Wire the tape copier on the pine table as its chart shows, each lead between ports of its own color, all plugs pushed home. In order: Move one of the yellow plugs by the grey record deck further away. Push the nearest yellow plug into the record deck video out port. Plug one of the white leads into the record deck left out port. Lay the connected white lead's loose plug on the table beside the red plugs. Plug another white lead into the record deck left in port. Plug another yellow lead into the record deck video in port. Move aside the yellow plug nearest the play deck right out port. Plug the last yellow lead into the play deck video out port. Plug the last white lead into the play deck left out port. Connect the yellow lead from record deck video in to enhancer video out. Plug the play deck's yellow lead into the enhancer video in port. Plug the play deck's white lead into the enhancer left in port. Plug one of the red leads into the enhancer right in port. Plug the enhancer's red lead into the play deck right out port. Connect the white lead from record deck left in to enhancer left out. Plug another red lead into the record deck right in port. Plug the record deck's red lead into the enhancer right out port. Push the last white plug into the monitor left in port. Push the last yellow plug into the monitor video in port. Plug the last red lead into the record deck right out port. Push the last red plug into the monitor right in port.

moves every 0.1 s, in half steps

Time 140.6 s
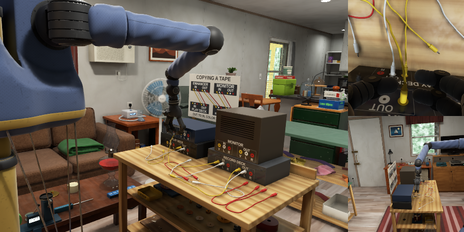C510 R505594644509599507434501575022t500477659i515522660m485521660e536468546

R459452504497468503500
R457468512494454505500
R457490516492444504500e480476530
R461500519492438504500e474478536
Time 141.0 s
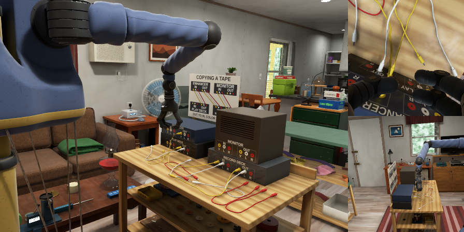C510 R497588646505600506414501551022t500477659i515522660m485521660e533463549

R461504519492438504500e472482537
R462532515491442503500e468504542
R468550515493452502500e467518544
R478578510496468501500e472538535
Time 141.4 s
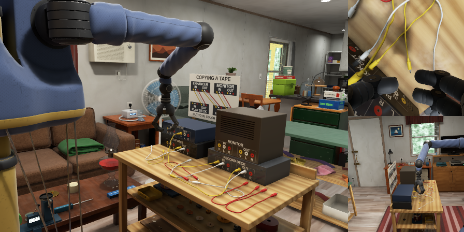C510 R489596650500600500400500508022t500477659i515522660m485521660e527462558

R486596504498484499500e479554527
R492602500500494500500e484564518
R496586501500496500500e485554514
R496568501e486540512
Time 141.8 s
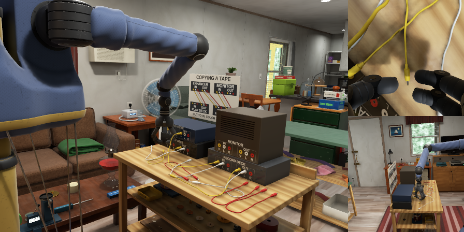C510 R488613651500600499400500503022t500477659i515522660m485521660e523474563

R492554498
R496522501503500499500
hold
hold
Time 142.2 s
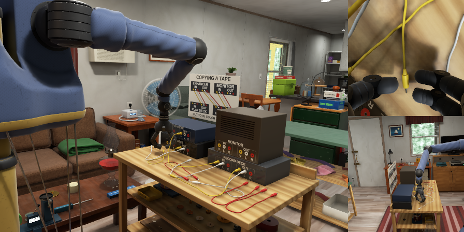C510 R487620651500600500400500502022t500477659i515522660m485521660e521478564

R501510498
R501520496
R499524496
R499524497t500504500i500496500m500496500
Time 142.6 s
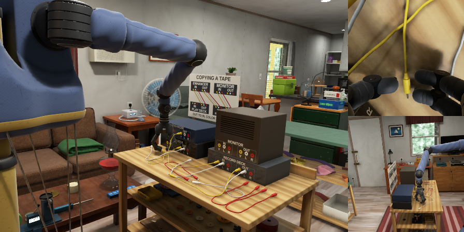C510 R488624650500600500400500502021t500477659i515522660m485521660e521481564

R498520499t500505500i500495500
R498514499i500495500m500495500
Rt500503500i500495500m500495500
Rt500503500i500495500m500495500
